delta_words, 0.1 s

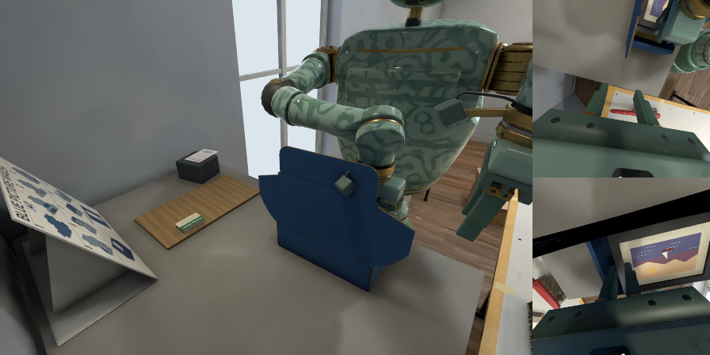R 191 367 444, 0 100 0, -77 0 64, 13. L 268 234 286, -13 99 11, 64 -1 77, 45. Base. Camera 474, -3 48 88, 100 5 0

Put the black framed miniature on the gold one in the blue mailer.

R down 7 tipaway 0 close 13 L right 0 B500500500
